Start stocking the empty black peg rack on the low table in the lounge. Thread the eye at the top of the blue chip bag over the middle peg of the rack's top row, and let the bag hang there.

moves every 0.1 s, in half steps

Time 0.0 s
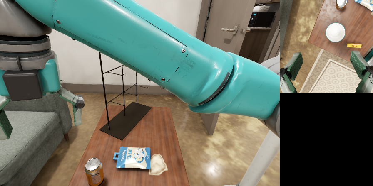C527 R459543300487599505590510542096

R502498501
R508502506500502500500
R517510514500504500500
R533528529497512505500
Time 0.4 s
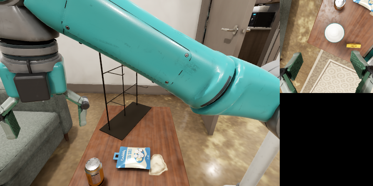C527 R461545302486599505591511539096

R549546545492524512500
R560556554485538519500
R562558558479552524496
R562560558473560525500
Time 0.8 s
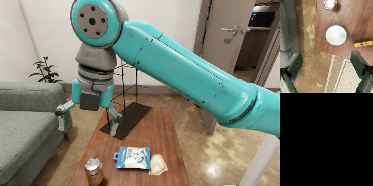C527 R474557315472596499596528505096

R560558557468564522492
R560558554465566520500
R558558553464566517488
R556558552462566513500
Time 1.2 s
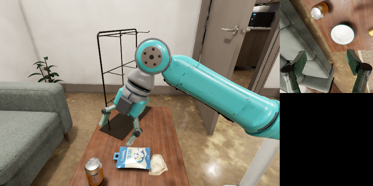C527 R487571327456590492579534450083

R555558551461566512495
R555558551460564509500
R553558550458564508496
R550556548458564508500
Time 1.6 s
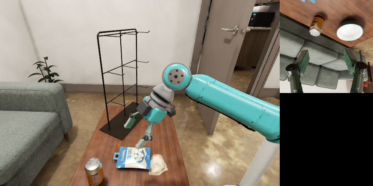C527 R498584338445583489541515410073

R548556547457562507497
R545556544457562507500
R543556543457562507500
R543556541455562506500
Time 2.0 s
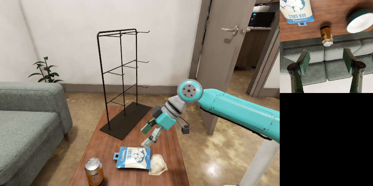C527 R508597348436576490494482402070

R539554538454562508500
R538554537454562508500
R534554535452560507500
R531554533452560507500
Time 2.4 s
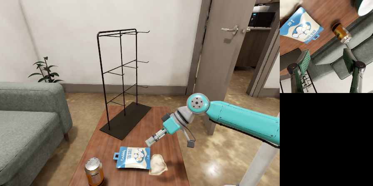C527 R516610357428569495455448428070

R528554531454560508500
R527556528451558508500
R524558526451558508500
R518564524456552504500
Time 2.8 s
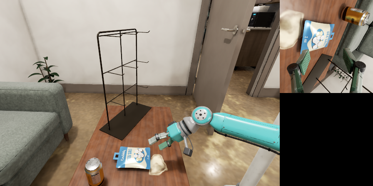C527 R521624363424565503436426478070

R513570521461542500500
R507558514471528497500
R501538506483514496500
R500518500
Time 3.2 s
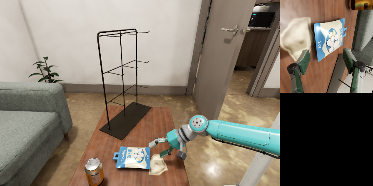C527 R522635366425566504434425504070

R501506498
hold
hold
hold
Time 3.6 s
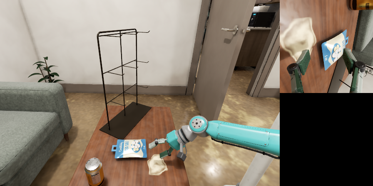C527 R522636365426567504433425503070

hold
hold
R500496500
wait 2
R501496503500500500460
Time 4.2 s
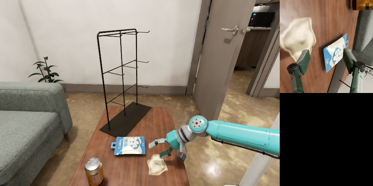C527 R522635366426567504433426503070

R494500516
R489506531500498500500
R484514545500496500500
R485520555498496499500
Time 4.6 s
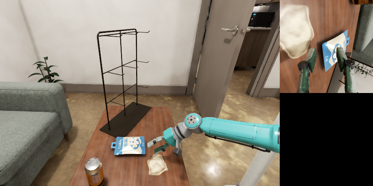C527 R519638373425567502433425502033

R485524555498496499500
R487524549501494498500
R487520542501494498500
R485518536500496500500
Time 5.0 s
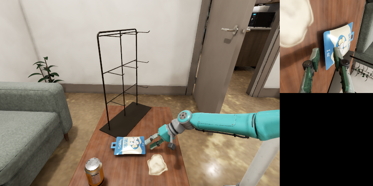C527 R515644384426567499433426500030

R484514528
R481510521
R477506513
R476502508
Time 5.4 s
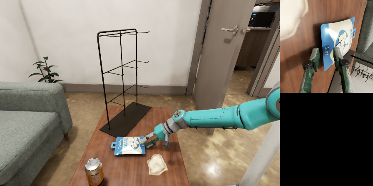C527 R511646388425567499433425499030

R482500502
R487498501
R494498498
R498496499500498500500
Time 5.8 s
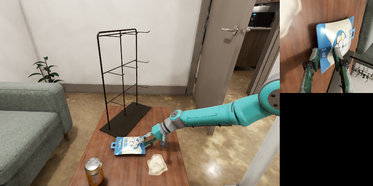C527 R508647388426567499433426499030

R501498498
hold
hold
R497492498500500500486
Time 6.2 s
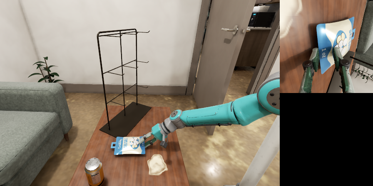C527 R508647388426567498433426499030

R494488498
R491486499
R490486501
R490486501
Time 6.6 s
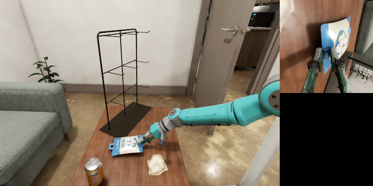C527 R506644388426567498433426499016

R493488500
R498492499
R500494500
hold
R500496500500500500493
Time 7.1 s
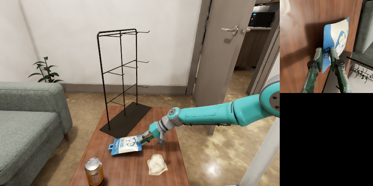C527 R505643388426567498433426499016

hold
hold
hold
hold
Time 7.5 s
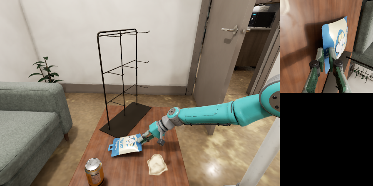C527 R505643388426567498433426499009

hold
R509498494
R517498489
R528498480
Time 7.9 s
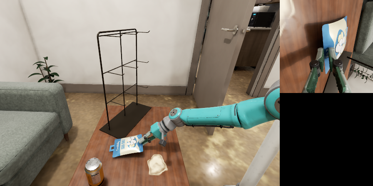C527 R507643387426567498433426499009

R541498472500502500500
R552498465500510500500
R554498462502518501500
R553500464502524501500
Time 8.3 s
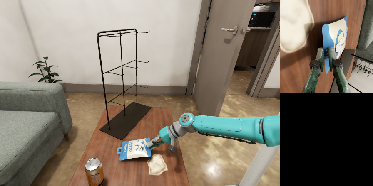C527 R518643379426567506433426505009

R549500466500530500500
R547502469500532500500
R547504469502530501500
R544506470502524501500
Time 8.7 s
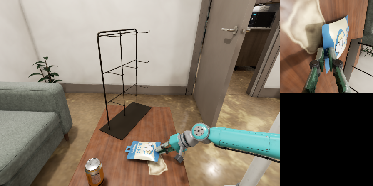C527 R529644372430567522436426520009

R543508471502518501500
R532504478500510500500
R519502486500504500521
R509500494
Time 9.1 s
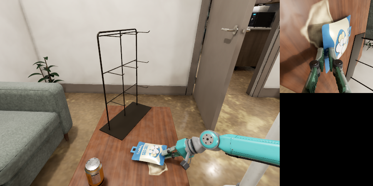C527 R535646368431567527437426524009

hold
hold
hold
hold
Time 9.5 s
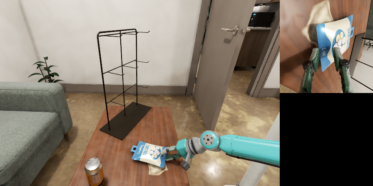C527 R535646368431567527437426524030

hold
hold
hold
R509484497501502503500
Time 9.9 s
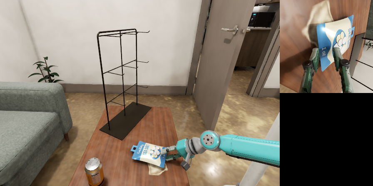C527 R535645368431567527437426524030

R515468496503502507500
R507444497502506511500
R491426503497512515508
R473438508478522519500
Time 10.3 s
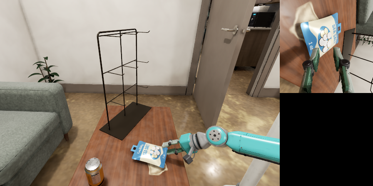C527 R535633368427561531446421530030

R461460515459532521522
R453474519452538518500
R450482517448538516522
R449488519448540516500
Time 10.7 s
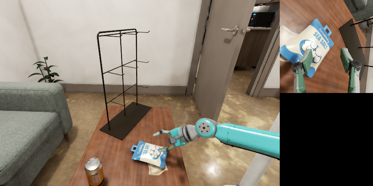C527 R524628372427563529471435570065

R450494517448540513508
R450496517449540512500
R452500518450542510500
R454506518450544507500
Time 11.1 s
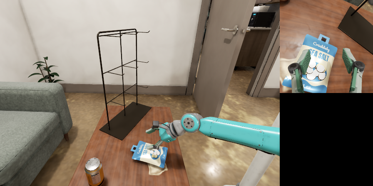C527 R513628376431567526503466594068

R458510515451542505500
R463514512457538503500
R471518512464534500500
R478518507475524498500
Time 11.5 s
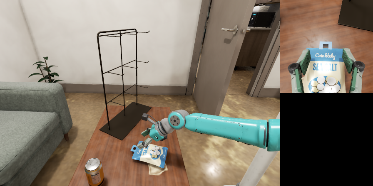C527 R505632379436574523530496595068

R488516504485512497500
R494508501492504497500
hold
R500498500
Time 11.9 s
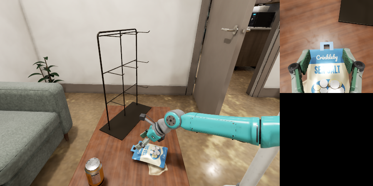C527 R504634379438576521533501594068

hold
R499498502
R487506506
R474518509500500500490
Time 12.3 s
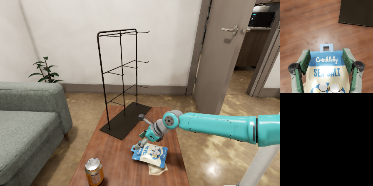C527 R501636380438576521533501594068

R469532510501500498500
R469542510
R476544508
R484538506
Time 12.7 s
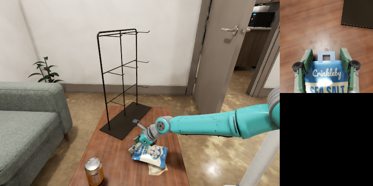C527 R495646383439576522533500594058

R491526503
R497514501
R501506498
hold
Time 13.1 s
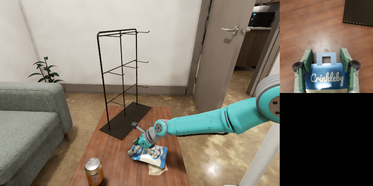C527 R494649383439576522533500594058

hold
R500496500502500501477
hold
hold
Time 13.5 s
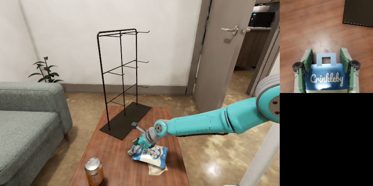C527 R494649383439576522533499594058

hold
hold
hold
hold
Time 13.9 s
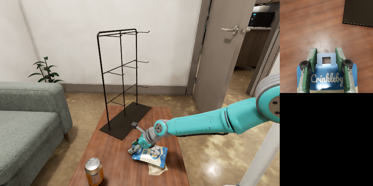C527 R494649383439576522533499594038

hold
R503498499500500500496
hold
hold
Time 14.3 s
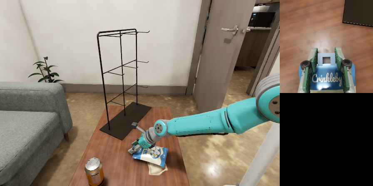C527 R494649383439576522533499594036

R500496500
R500496500500500500496
R501496498500500500490
R501496498500500500510
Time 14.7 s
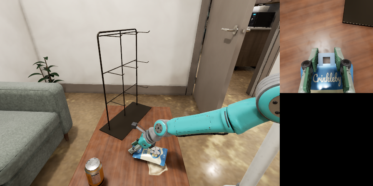C527 R494649383439576522533499594033

hold
hold
hold
R502496501500500500503
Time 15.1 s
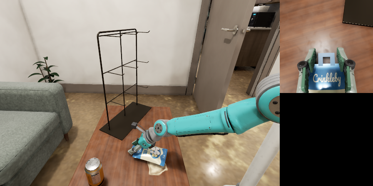C527 R494649383439576522533499594045

hold
R501498498
R501498498
R501496498500498500497
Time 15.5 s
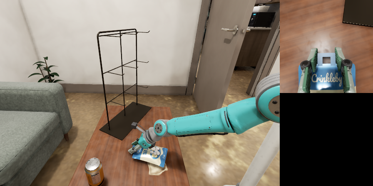C527 R494649383439576522533499594036

hold
hold
R502498501500502500496
R502498501500502500490
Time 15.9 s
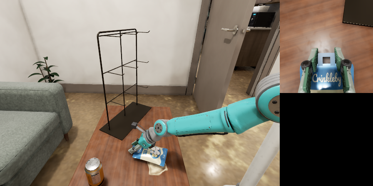C527 R494649383439576522533499594034

R501496498500500500510
R501496498
hold
hold
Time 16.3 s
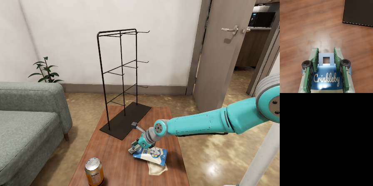C527 R494649383439576522533499594032

R501496498500500500503
hold
hold
hold
